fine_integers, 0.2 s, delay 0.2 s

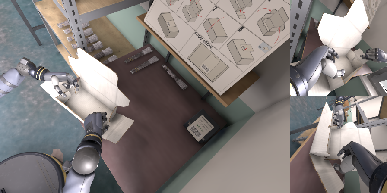R 637 -107 883, 59 7 -80, 7 99 15, 16, tips 15 25 124, 15 69 125, 6 43 74, -10 40 66, -22 39 60. L 591 119 855, 0 -97 -26, -100 0 1, 30, tips 15 -16 124, 15 -77 125, 6 -44 74, -10 -41 66, -21 -39 60. Base. Camera 582 -327 1528, 37 30 -88, 79 -61 13
63669,-10669,88326,1531,25038,1538,1613,1508,2528,12403,1518,6945,12502,627,4336,7440,-982,4021,6641,-2165,3917,6003,59128,11865,85470,14020,-13920,10688,2965,1467,-1586,12442,1496,-7715,12479,563,-4385,7381,-967,-4056,6621,-2123,-3918,5976,0,0,0

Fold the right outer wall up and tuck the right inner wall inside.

67984,-8449,87665,702,24901,-959,1444,1508,2628,12403,1518,6745,12502,633,4345,7464,-982,4018,6518,-2065,3917,6003,59037,11828,84628,14043,-13856,10612,3405,714,-1281,12409,1296,-7815,12479,561,-4388,7375,-975,-4090,6623,-2139,-3916,5938,1,0,3
